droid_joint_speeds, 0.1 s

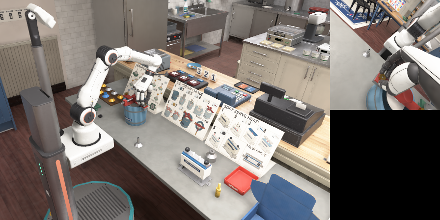R joints -4 28 88 -50 128 128, 516 -3 196, -1 0 -100, -98 -19 1, 15, tips 21 48 176, 33 86 177, 9 83 176, -14 58 84, -30 58 76. Torso joints 510. Base. Camera -504 -1229 1133, 60 60 -53, 72 -69 4

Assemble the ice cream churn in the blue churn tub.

[0.15, -0.01, -0.01, 0.36, -0.06, 0.55, 1.00, 0.000, 0.000, 0.000, 0.000, 0.000, 0.000, 0.000, 0.000, 0.000, 0.000, 0.000, 0.000, 0.000, 0.000, 0.000, 0.000, 0.000, 0.000, 0.00]
